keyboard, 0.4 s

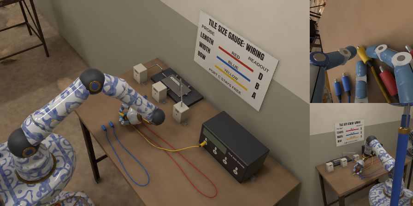R -138 1147 988, -63 56 54, 42 83 -37, 18, tips 0 -17 147, 15 8 147, -15 9 147. Base. Camera 1166, 1 73 68, 100 -1 0

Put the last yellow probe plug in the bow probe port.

> f4 x18 thumb 0 3 -2 index -4 -2 -2 middle 4 -2 -3
